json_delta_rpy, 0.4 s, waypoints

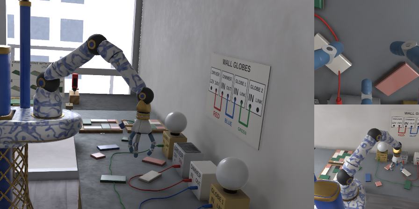R 457 -352 82, -6 -8 -99, 47 88 -10, 75, tips 0 -45 147, 39 23 147, -39 23 147. Base. Camera 114 -1829 638, 26 94 -22, 97 -25 8

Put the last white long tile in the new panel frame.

{"arm": {"position": {"x": 11.8, "y": -95.3, "z": -26.8}, "rotation": {"roll": 0.0, "pitch": -0.7, "yaw": -16.4}, "grip": 0.52, "thumb": {"thumb_x": 0.0, "thumb_y": 0.7, "thumb_z": 0.0}, "index": {"index_x": 0.0, "index_y": 0.1, "index_z": -0.1}, "middle": {"middle_x": -0.6, "middle_y": 0.1, "middle_z": -0.3}}}
